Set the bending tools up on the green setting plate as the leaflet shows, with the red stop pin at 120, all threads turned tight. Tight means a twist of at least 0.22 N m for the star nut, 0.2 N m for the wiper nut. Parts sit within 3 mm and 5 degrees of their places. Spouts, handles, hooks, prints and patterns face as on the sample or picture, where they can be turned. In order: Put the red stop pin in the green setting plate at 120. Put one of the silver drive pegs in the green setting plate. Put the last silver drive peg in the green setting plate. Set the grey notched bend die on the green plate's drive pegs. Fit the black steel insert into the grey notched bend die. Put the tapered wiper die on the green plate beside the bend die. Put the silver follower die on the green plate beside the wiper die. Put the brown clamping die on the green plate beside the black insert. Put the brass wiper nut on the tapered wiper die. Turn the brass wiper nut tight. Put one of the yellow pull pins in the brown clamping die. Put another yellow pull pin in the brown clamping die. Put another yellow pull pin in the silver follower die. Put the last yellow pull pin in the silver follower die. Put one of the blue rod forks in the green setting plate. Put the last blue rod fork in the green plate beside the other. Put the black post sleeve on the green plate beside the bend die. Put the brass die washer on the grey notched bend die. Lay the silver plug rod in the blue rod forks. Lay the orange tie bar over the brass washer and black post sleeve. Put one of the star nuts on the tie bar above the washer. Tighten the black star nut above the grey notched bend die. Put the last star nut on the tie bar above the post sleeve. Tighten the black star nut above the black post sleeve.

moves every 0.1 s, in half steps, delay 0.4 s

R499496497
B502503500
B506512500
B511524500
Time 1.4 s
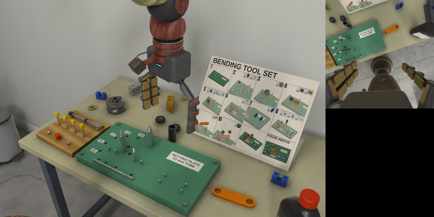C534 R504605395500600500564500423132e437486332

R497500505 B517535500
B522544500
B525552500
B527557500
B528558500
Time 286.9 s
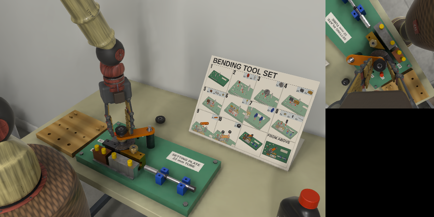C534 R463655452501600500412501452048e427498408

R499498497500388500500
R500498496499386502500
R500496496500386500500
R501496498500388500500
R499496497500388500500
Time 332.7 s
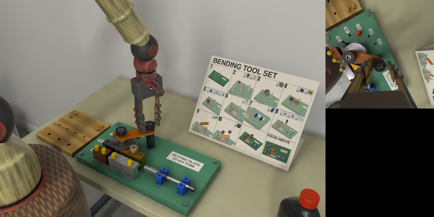C534 R487654458500600500578500562049e440503413

R499498497500394500500
R499496497500410500500
R499496497502438501500
R502496496502470501500
R502498496
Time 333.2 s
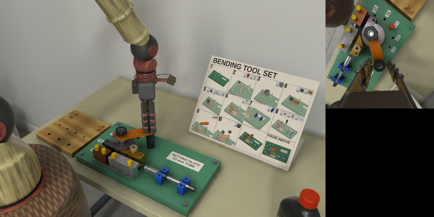C534 R487654458500600500477500597049e440503413

hold
R499498497500500500460
R499496497500500500460
R499496497500500500460
hold
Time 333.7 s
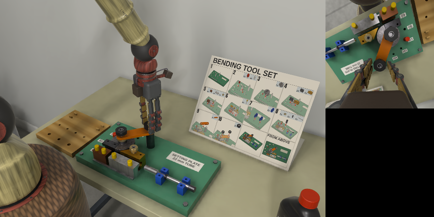C534 R487654458500600500442500582049e440503413

hold
R499498497500502500460
R499498497500502500460
R499498497500500500500
hold
hold
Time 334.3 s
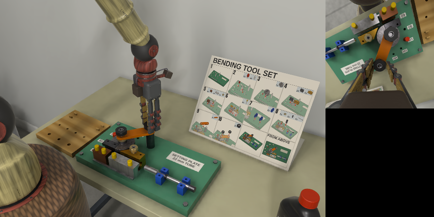C534 R487654458500600500442500582041e440503413

hold
hold
hold
hold
R499498497500532500500
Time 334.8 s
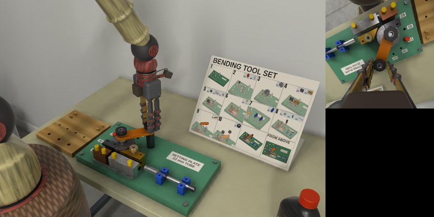C534 R487654458500600500442500582039e440503413

R499498497500564500500
R499498497500590500500
R499498497500604500500
R499498497500612500500
R499498497500614500500
R499498497500614500500
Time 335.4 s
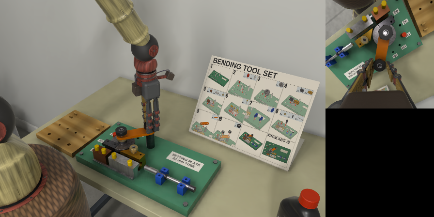C534 R487654458500600500462500593039e440503413

R499498497500614500500
R498498499500614500500
R498498499500614500500
R498498499500612500500
R498498499500612500500
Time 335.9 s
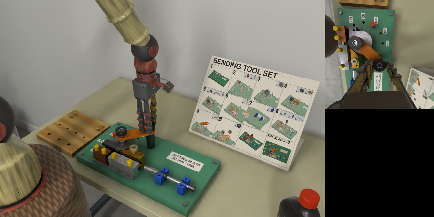C534 R487654458500600500558500582039e440503413

R498498499500614500500
R498498499500614500500
R500498500500614500500
R500498500500614500500
R500498500500614500500
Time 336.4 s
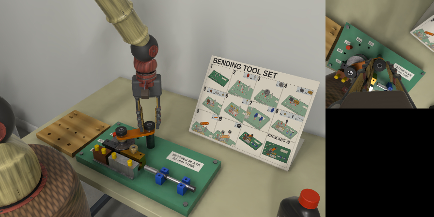C534 R487654458500600500600500492039e440503413

R500498500500614500500
R500498500500614500500
R500498500500612500500
R500498500500612500500
R501498498500614500500
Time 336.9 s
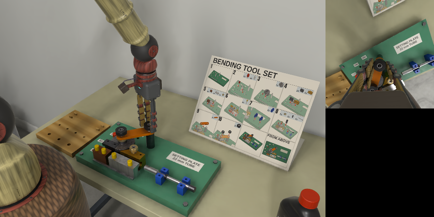C534 R487654458500600500543500410039e440503413

R501498498500614500500
R501498498500614500500
R501498498500614500500
R501498498500614500500
R501498498500612500500
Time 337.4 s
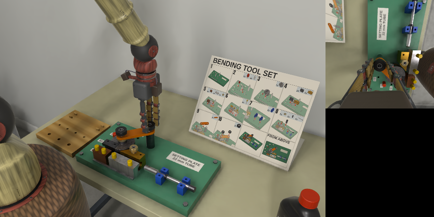C534 R487654458500600500436500424039e440503413

R501498498500610500500
R501498498500598500500
R499498497500580500500
R499498497500548500500
hold
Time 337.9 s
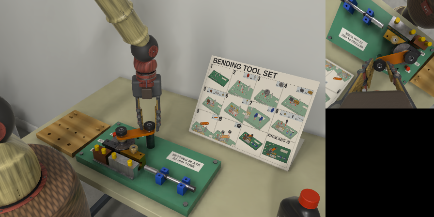C534 R487654458500600500400500506039e440503413

hold
hold
R499498497500500500510
R499498497500500500509
hold
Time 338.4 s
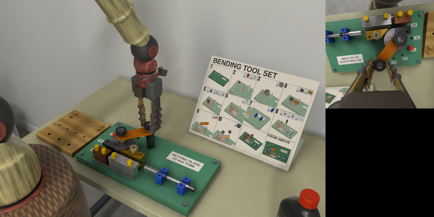C534 R487654458500600500420500560039e440503413

hold
hold
hold
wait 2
R502498496500484500500
R502498496500454500500
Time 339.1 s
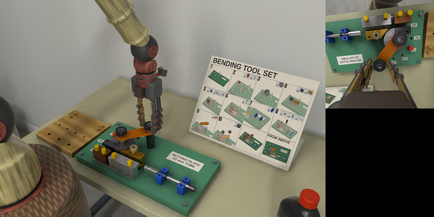C534 R487655458500600500420500560048e440503413

R499496497500424500500
R499496497500402500500
R499496497500390500500
R499498497500386500500
R499498497500386500500
R500498496500386500500
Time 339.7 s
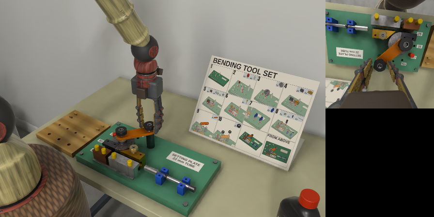C534 R487655458500600500403500525048e440503414

R500496496502388501500
R499496497502388501500
R501496498500386500500
R501498498500386500500
R499498497500386500500
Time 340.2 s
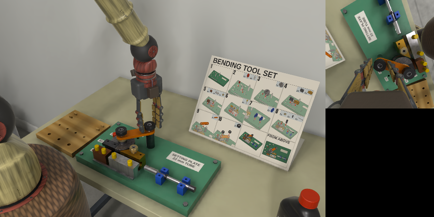C534 R487655458501600500430500429048e440503413

R499498497500386500500
R499496497500388500500
R499496497500388500500
R499496497500386500500
R499498497500386500500
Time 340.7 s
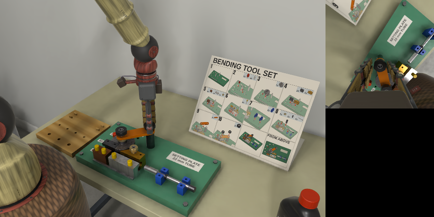C534 R487655458500600500516500401048e440503413

R502498496500386500500
R502498496500388500500
R499496497500388500500
R499496497500386500500
R499496497500386500500
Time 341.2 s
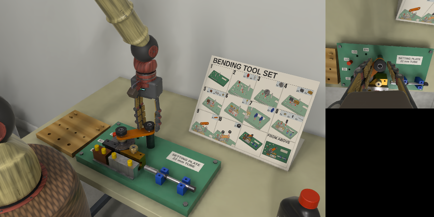C534 R487655458500600500593500464048e440503414

R499498497502386501500
R499498497502386501500
R500498496500388500500
R499496497501388498500
R499496497500386500500
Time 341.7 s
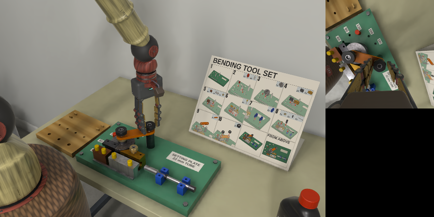C534 R487655458500600500579500562048e440503414

R499496497500394500500
R501496498500410500500
R499498497500438500500
R499498497502470501500
hold
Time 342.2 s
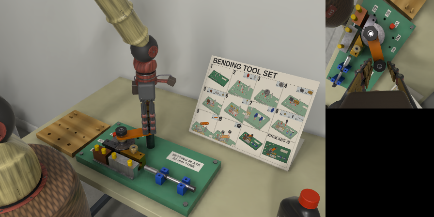C534 R487655458500600500486500599048e440503413

hold
R501496498500500500460
R501496498500500500460
R499496497500500500460
hold
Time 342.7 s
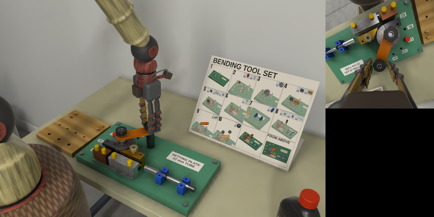C534 R487655458500600500442500582048e440503413

R500498496500502500460
R499498497500502500490
R499498497500500500490
R499498497500500500490
hold
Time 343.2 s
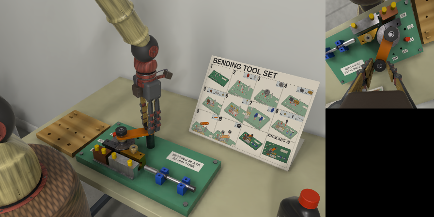C534 R487655458500600500442500582040e440503413

hold
hold
hold
hold
hold
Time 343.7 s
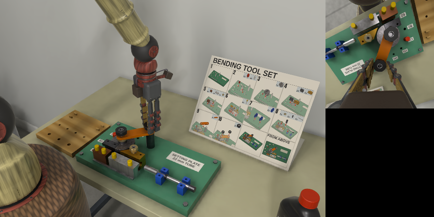C534 R487655458500600500443500582039e440503413

R499498497500530500500
R499498497500564500500
R499498497500590500500
R499498497500604500500
R499498497500612500500
R499498497500614500500
R499498497500614500500
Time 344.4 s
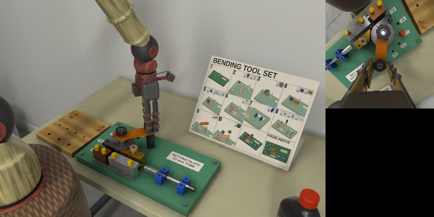C534 R487655458500600500479500598039e440503413

R499498497500614500500
R498498499500614500500
R500498500500612500500
R501498498500612500500
R501498498500614500500
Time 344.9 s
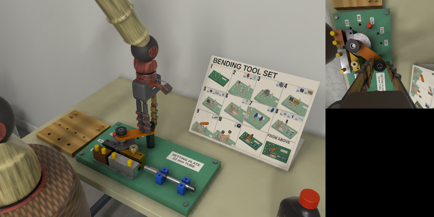C534 R487655458500600500566500575039e440503413

R501498498500614500500
R501498498500614500500
R501498498500614500500
R501498498500614500500
R501498498500614500500
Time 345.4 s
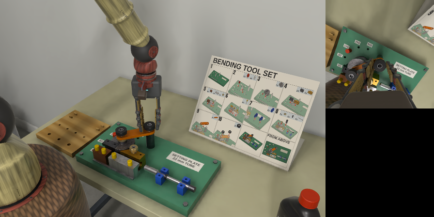C534 R487655458500600500598500481039e440503413

R501498498500612500500
R501498498500612500500
R501498498500614500500
R501498498500614500500
R501498498500614500500
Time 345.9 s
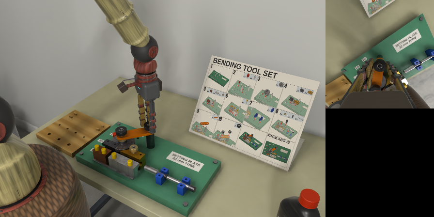C534 R487655458500600500533500406039e440503414

R499498497500614500500
R499498497500614500500
R499498497500614500500
R499498497500612500500
R499498497500612500500
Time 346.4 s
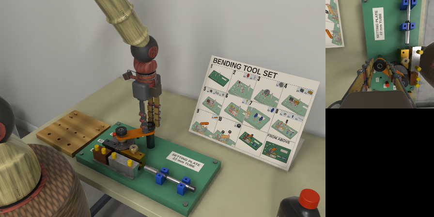C534 R487655458500600500435500424039e440504414

R499498497500612500500
R499498497500600500500
R499498497500580500500
R499498497500548500500
R501498498500522500500
